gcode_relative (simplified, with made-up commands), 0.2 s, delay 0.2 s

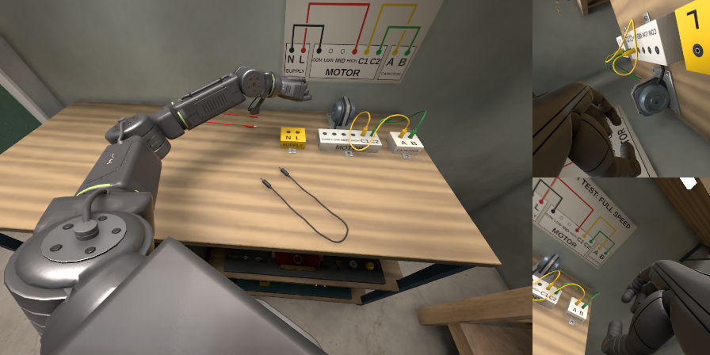R 483 -140 344, 38 10 -92, 89 24 39, 13, tips 14 21 90, 14 58 91, 5 37 62, -8 34 55, -18 33 50. L 688 276 146, 90 12 -41, -13 99 0, 13, tips 14 -21 90, 14 -58 92, 5 -37 62, -8 -33 55, -18 -33 50. Base. Head 32 50. Camera 118 42 450, 54 34 -77, 53 -85 0

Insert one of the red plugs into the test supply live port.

T2 G91 G1 X-4.3 Y10.3 Z-4.4 A-4.4 B3.5 C4.0 S13.6
